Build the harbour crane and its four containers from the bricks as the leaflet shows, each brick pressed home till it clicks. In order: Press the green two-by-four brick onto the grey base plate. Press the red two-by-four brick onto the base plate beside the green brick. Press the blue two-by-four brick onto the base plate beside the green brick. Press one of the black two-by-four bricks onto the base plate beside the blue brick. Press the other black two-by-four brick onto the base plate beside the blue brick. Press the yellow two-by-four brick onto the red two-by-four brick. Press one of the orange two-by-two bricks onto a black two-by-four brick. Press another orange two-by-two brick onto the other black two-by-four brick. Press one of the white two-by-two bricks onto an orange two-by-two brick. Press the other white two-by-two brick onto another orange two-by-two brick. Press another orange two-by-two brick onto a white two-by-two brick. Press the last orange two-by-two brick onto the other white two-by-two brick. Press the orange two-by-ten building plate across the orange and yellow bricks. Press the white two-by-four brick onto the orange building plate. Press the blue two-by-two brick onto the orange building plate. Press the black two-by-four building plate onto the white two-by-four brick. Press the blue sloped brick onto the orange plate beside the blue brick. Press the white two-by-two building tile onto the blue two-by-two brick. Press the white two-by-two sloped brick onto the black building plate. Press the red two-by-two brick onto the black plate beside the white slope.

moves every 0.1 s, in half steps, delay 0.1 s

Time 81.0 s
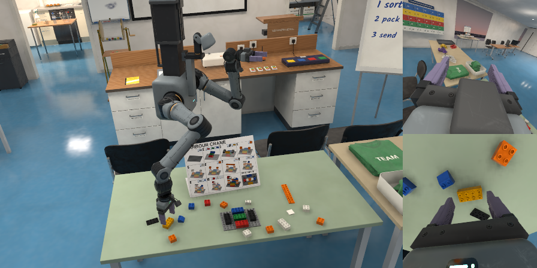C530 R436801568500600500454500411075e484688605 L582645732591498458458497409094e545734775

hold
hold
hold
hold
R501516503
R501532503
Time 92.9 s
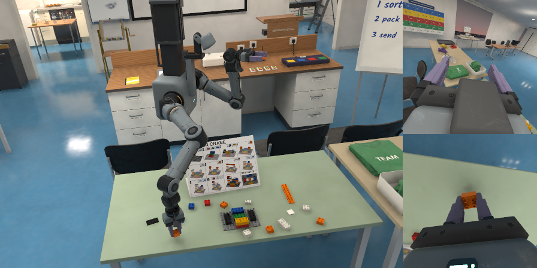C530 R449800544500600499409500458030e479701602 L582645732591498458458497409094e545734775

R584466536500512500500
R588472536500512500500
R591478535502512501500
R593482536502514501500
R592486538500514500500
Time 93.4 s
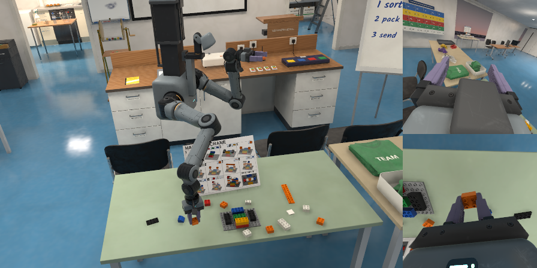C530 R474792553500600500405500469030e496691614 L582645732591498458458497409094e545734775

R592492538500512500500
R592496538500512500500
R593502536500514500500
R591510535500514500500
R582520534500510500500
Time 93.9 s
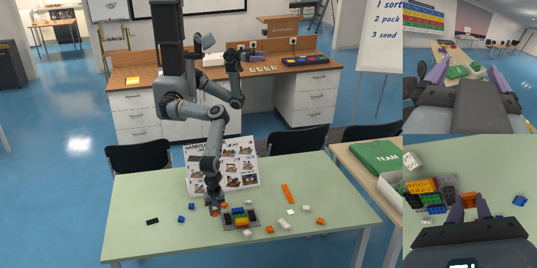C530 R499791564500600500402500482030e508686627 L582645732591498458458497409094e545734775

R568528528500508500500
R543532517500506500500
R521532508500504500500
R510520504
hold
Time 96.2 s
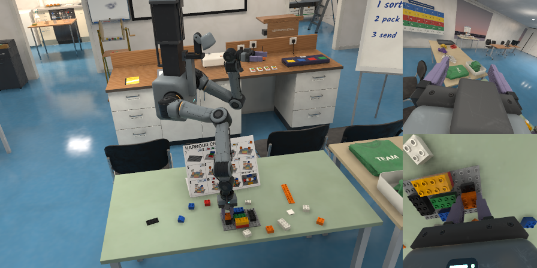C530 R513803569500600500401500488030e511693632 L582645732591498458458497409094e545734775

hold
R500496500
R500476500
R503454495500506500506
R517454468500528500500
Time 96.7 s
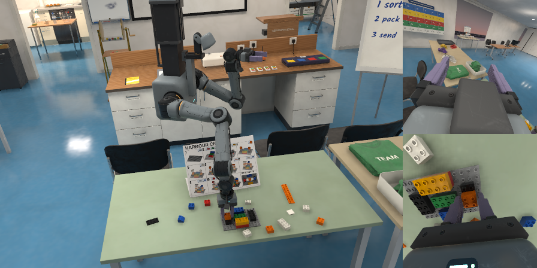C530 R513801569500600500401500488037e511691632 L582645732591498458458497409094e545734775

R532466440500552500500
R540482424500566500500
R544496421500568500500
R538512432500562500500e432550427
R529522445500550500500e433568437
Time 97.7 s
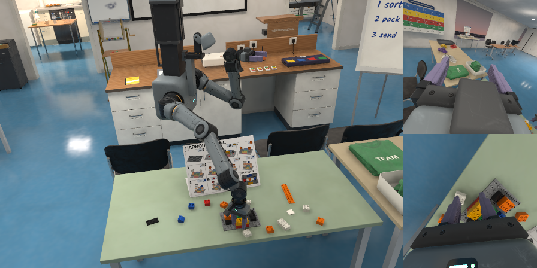C530 R526796546500600500417500556043e491699610 L582645732591498458458497409094e545734775

B505502500
B512506500
B521509500
B530513500
B537516500
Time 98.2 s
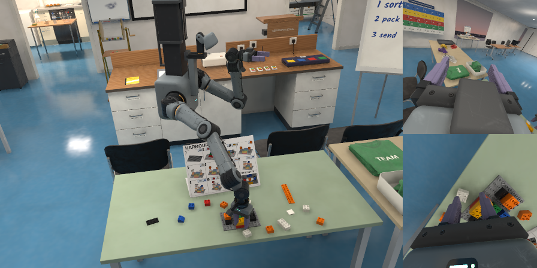C530 R530796547500600500417500556043e496699610 L587646733591498458458497409094e551734776

B544519500
B550522500
B554524500
B558525499
B560526499
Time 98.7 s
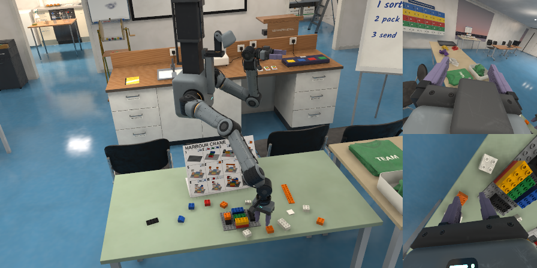C530 R558796550500600500417500556043e524699614 L615645736591498458458497409094e578734780

B562527500
B562527500
B560526500
B557525500
B554524500
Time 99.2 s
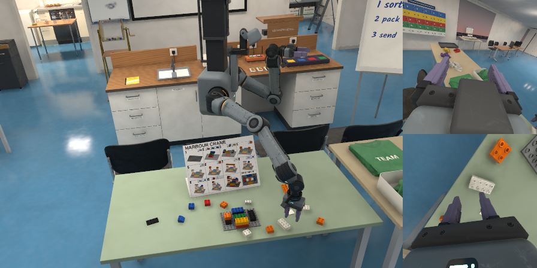C530 R595796555500600500417500556043e560699619 L652645741591498458458497409094e615734784

B550522500
B544519500
B537516500
B529512499
B521509499
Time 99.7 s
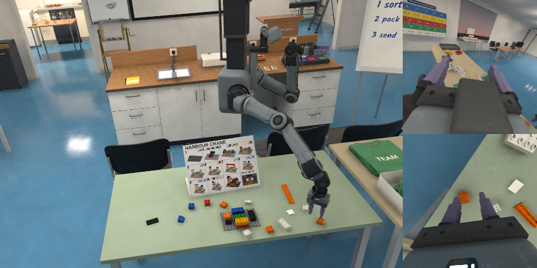C530 R624796559500600500417500556043e589699623 L681645745591498458458497409094e643734788

B513506500
hold
hold
hold
hold
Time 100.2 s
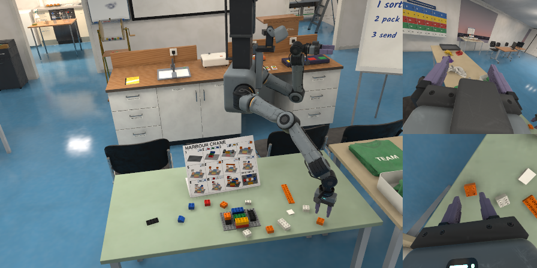C530 R630796560500600500417500556043e596699623 L687645746591498458458497409094e650734788

hold
hold
hold
R498504499
R498520499
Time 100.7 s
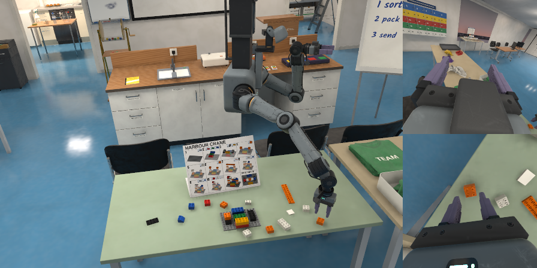C530 R630796559500600500417500556043e596699623 L687645745591498458458497409094e650734789

R497538501500498500500
R496546500
R496544500
R497534501
R499526502500498500460
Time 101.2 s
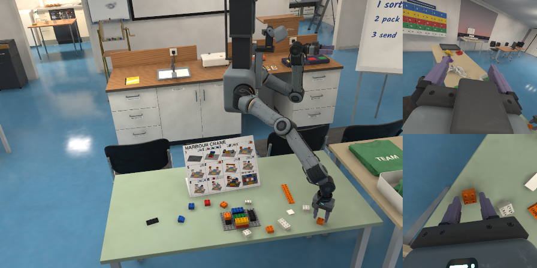C530 R629805559500600500417500555043e592707622 L687645745591498458458497409094e650734789

R500514500500498500460
R500504500500500500460
R500500500498500499460
R500500500
R502500501500500500500
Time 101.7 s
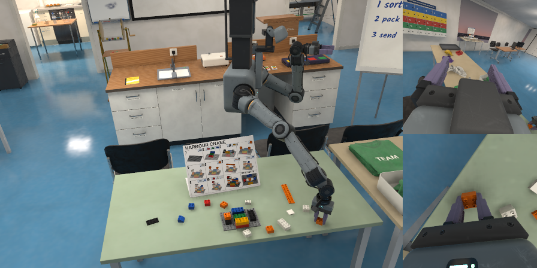C530 R628809560500600499416500555030e591710622 L687645745591498458458497409094e650734789

hold
hold
hold
hold
R492480502500498500500
R481460505502496501500
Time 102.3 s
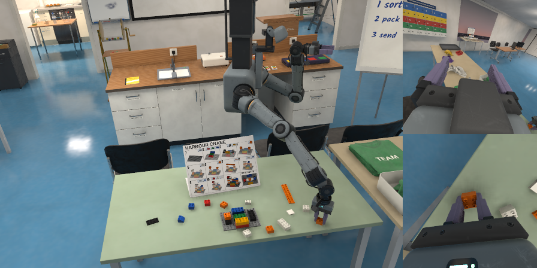C530 R629809560500600499416500555030e591710622 L687645745591498458458497409094e650734789

R461450506502490501500
R433454510502484501500
R416460514500482500500
R408466516500480500500
R406472515501478503500
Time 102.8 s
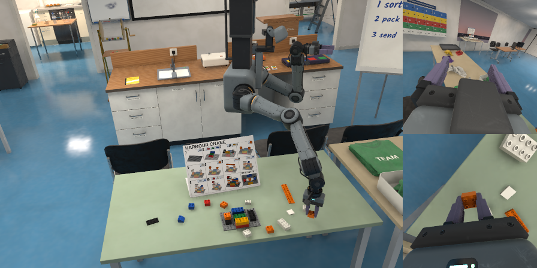C530 R615797562500600499411501545030e602695629 L687645745591498458458497409094e650734789

R404476514501476503500
R404482514500476500500
R403486515500478500500
R402490517502478501500
R403492515502476501500e486492484
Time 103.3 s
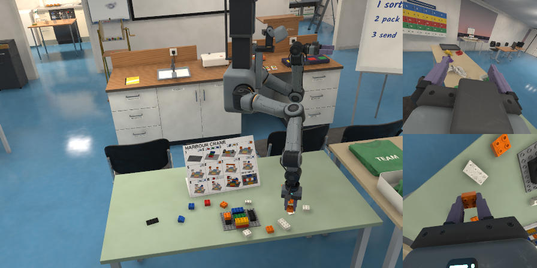C530 R588791566500600499403500524030e605692632 L687645745591498458458497409094e650734789

R402494514500476500500e482492480
R402498514500478500500e477492476
R402506514501478503500e470492472
R406512515502478501500
R416518514500480500500
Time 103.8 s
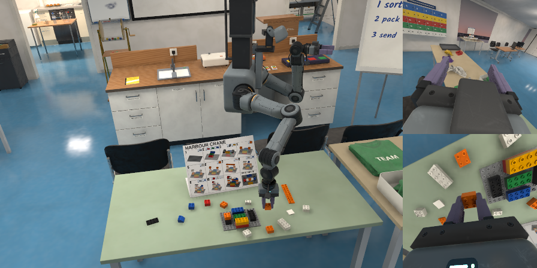C530 R561790570500600499400500502030e599691626 L687646745591498458458497409094e650734789

R427526511500482500500
R453532508500488500500
R475532503500494500500
R492520502
hold
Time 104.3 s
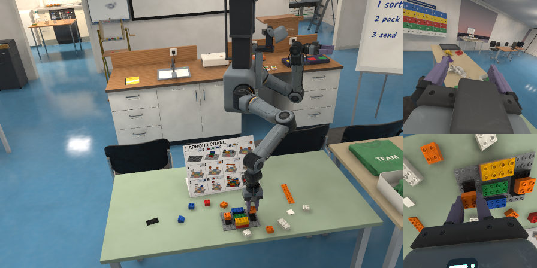C530 R545797573500600500401500488030e592697620 L687645745591498458458497410094e650734788

hold
hold
R501506498
R501514498
R500514500497500501500
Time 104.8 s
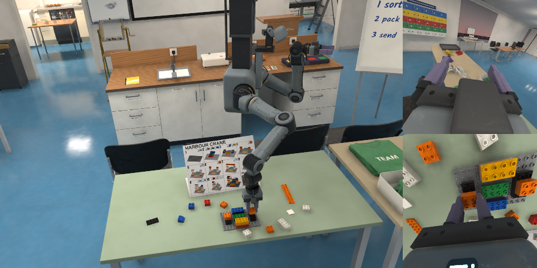C530 R545799573500600500401500488030e591698620 L687645745591498458458497409094e650734789

R498512499
R500512500
R499512502
R500512504
R500516504
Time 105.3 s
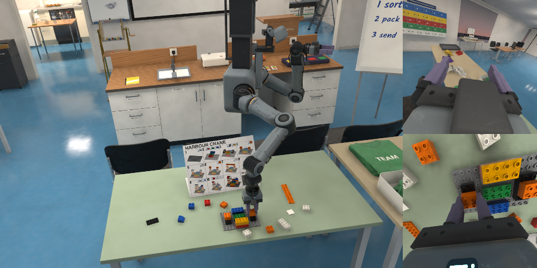C530 R544802573500600498401500488030e591700620 L687645745591498458458497409094e650734789

R500516504
hold
hold
R501506503500500500510
R500500500500500500507
R500498500
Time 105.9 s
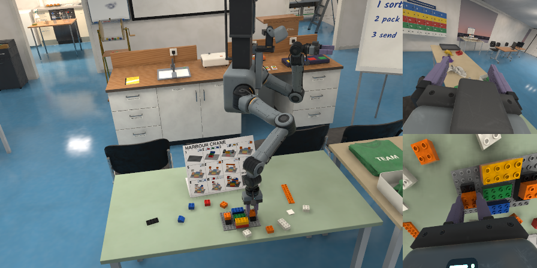C530 R544802573500600499401500488030e591700620 L687646745591498458458497409094e650734789

hold
hold
R500496500
R500476500
R506454501503500499506
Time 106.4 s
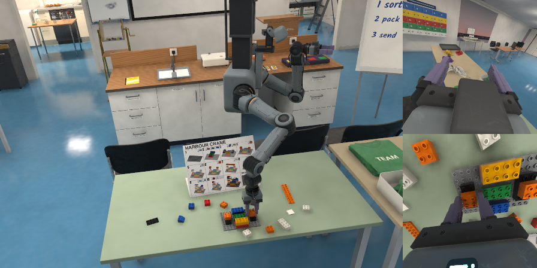C530 R544801573500600499401500488037e591700620 L687645745591498458458497409094e650734788

R530444505503504499500
R559446508500508500500e539444529
R584462512500510500500e544436539
R597478515502512501500e547452546
R599486514502512501500
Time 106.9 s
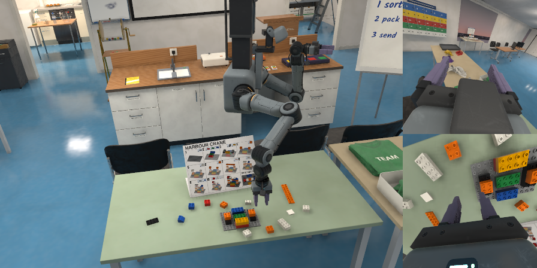C530 R559789575500600499400500494043e599687626 L687646745591498458458497409094e650734788

R602492514500512500500
R603502517500514500500
R601506516500514500500
R604510515500512500500
R602514514500512500500e527504536
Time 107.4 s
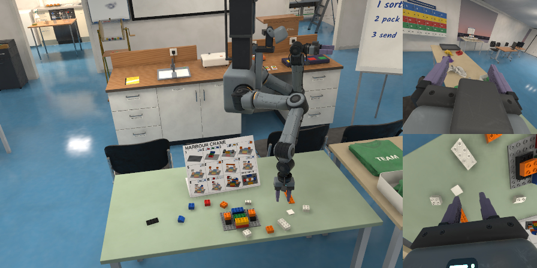C530 R587788579500600499400500507043e610682639 L687645745591498458458497409094e650734788

R601522516500512500500e525514532
R595530514500512500500
R584536512501512498500
R569540510501510498500
R543540506
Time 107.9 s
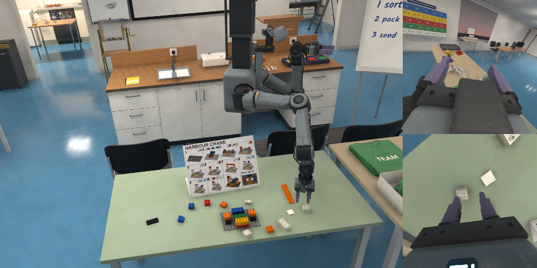C530 R613796583500600500402500519043e615685645 L687645745591498458458497409094e650734789

R522536502498502499500
R508522503
hold
hold
hold
hold
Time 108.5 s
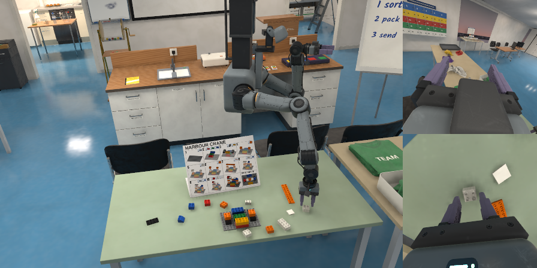C530 R618802584500600500402500520043e616690645 L687645745591498458458497409094e650734789

R498516499
R498532499500502500500
R498534499
R500524500500500500460
R500514500500500500460
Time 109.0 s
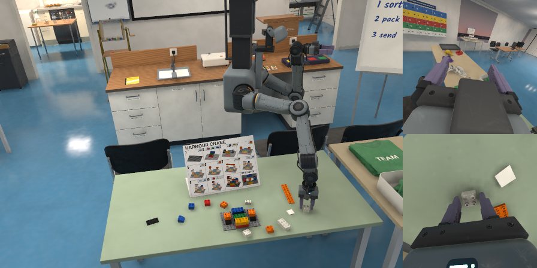C530 R618808583500600500402500521043e615694644 L687645745591498458458497409094e650734789

R501506498500500500460
hold
R500500500500500500460
hold
hold
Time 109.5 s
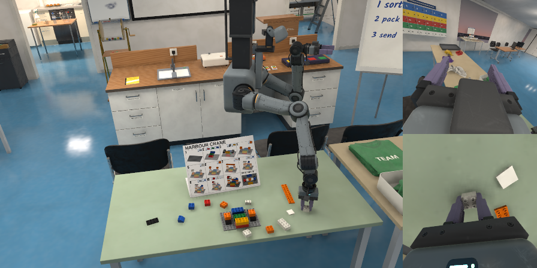C530 R618809583500600500402500521030e615695644 L687645745591498458458497409094e650734789

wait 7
R491480499
R480458497500498500500
R462446493500494500500
R439448493500492500500
R419454490500490500500
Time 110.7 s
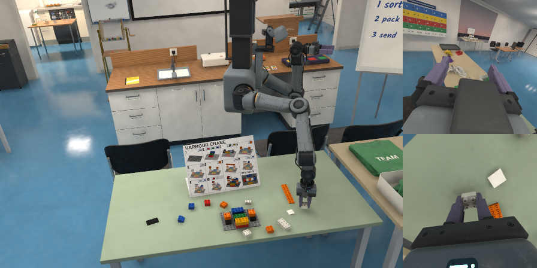C530 R613801582500600499402500519030e615690645 L687645745591498458458497409094e650734789

R411462487502488501500
R408468485502488501500
R405470486500488500500
R405474486500488500500
R405480486500488500500
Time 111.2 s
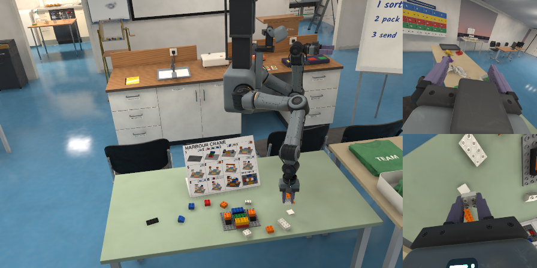C530 R589791579500600499400500508030e612685640 L687645745591498458458497410094e650734788

R402484487500486500500
R402488487502486501500
R402496487502488501500
R403502485500488500500
R411512487500488500500
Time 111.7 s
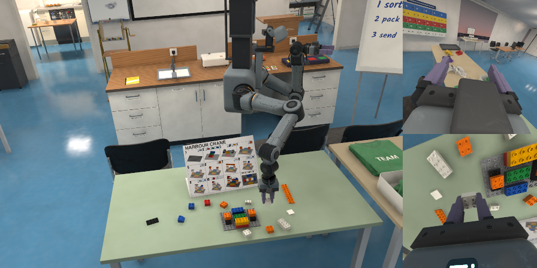C530 R562787575500600500400500496030e602687629 L687645745591498458458497410094e650734788

R425522489499490502500
R452530494
R476530497500498500500
R492520497
R498506499
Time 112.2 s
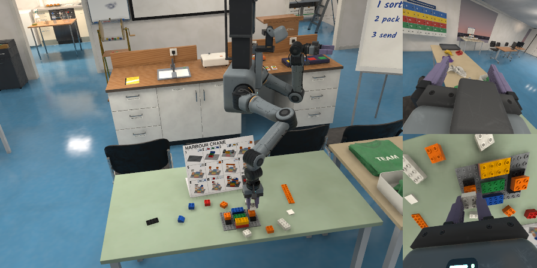C530 R545793573500600500401500488030e592693620 L687645746591498458458497409094e650734788

R500500500
hold
R500502500
R500506500
R500512500498500499500
R500514500
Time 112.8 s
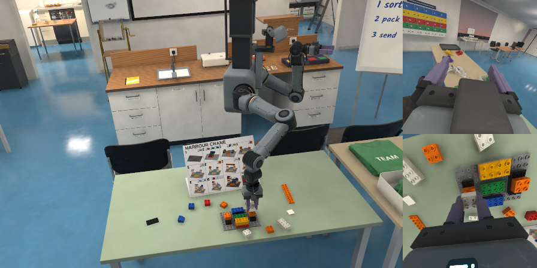C530 R544794573500600500401500488030e592694620 L687645745591498458458497409094e650734789

R500512500
R500510500
R500512500
R501514503
R500516504
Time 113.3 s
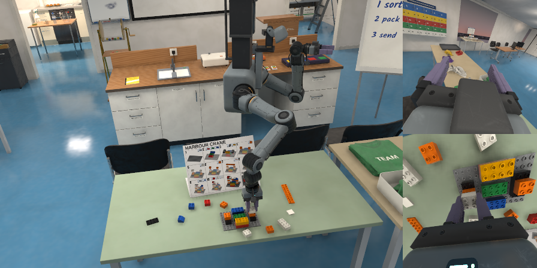C530 R544797573500600499401500488030e591696620 L687645745591498458458497409094e650734789

R500514504
hold
hold
R501506503500500500510
R500500500500500500507
hold
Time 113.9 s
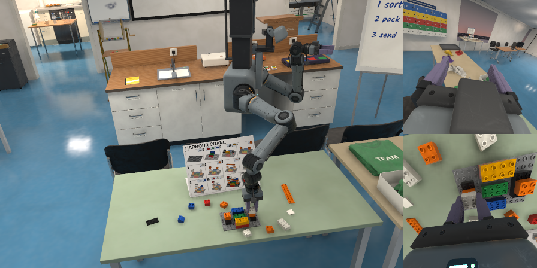C530 R544798573500600499401500488030e591696620 L687646745591498458458497409094e650734789

hold
hold
R500494500
R500474500
R497456493500498500506
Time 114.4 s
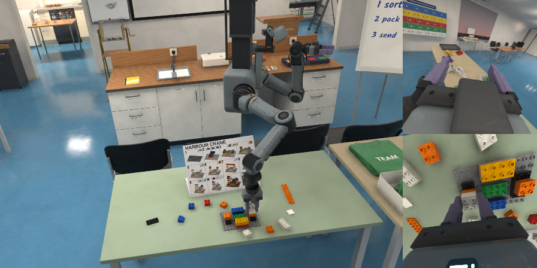C530 R544797573500600499401500488037e591696620 L687645745591498458458497409094e650734789

R487458464500486500500e479476485
R477474431502476501500e444472465
R468498412502470501500e415492455
R468518407500470500500
R471536421498474499500
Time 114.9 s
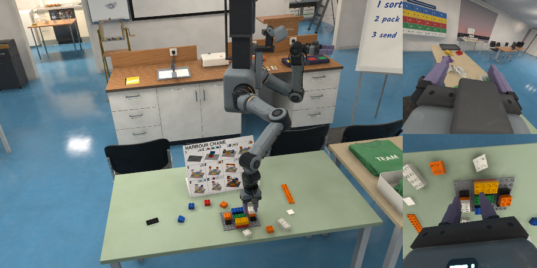C530 R540790560500600500404500473043e580691614 L687645745591498458458497410094e650734788

R478546437498478499500
R486546458498486499500
R494538480498492499500
R500524493e488524500
hold
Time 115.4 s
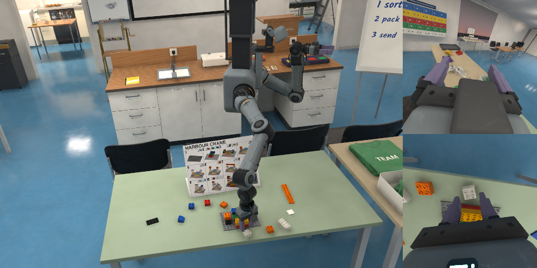C530 R534800545500600500410500456043e561700607 L687645745591498458458497410094e650734788

hold
hold
R500516500
R503532499
R502534501
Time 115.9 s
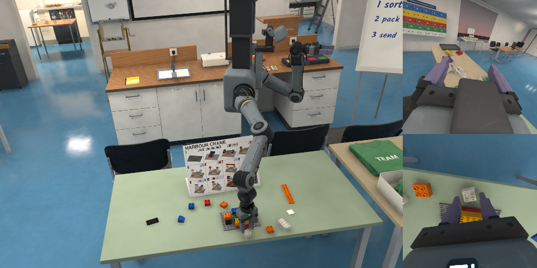C530 R535803545500600499410500456043e560703607 L687645745591498458458497409094e650734789

R500526500500502500460
R498514499500502500460
R500506500500500500460
hold
hold
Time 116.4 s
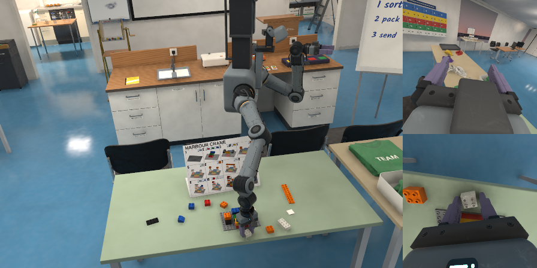C530 R535809545500600500410500457043e558706607 L687645745591498458458497409094e650734789

hold
hold
hold
R500500500500500500469
hold
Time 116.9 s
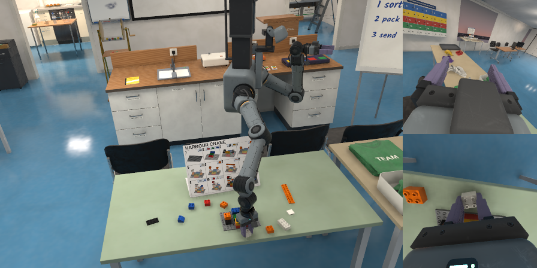C530 R535809545500600500410500457030e558706608 L687645745591498458458497409094e650734789

hold
R500478500
R496454502
R489436510500504500500
R479428522502510501500
R467432538502516501500
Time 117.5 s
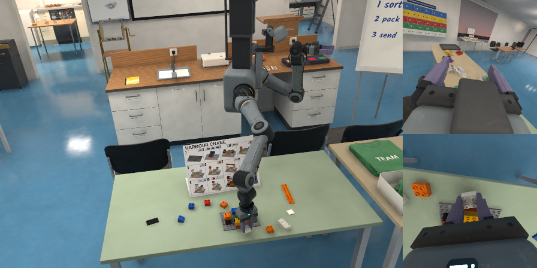C530 R534800546500600499409500458030e562700608 L687645745591498458458497409094e650734789

R453444553500520500500e528448508
R441466565500524500500e516456505
R436488569502526501500e505482503
R442506563502524501500e500500500
R452520555503520499500
